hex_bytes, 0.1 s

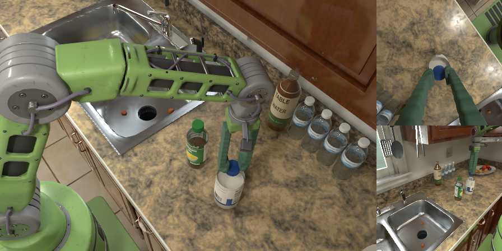R 119 819 458, 0 100 0, -99 0 -11, 29. Camera 1050, 0 82 58, 100 0 0

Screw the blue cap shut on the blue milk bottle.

8008008008047F2861CB2
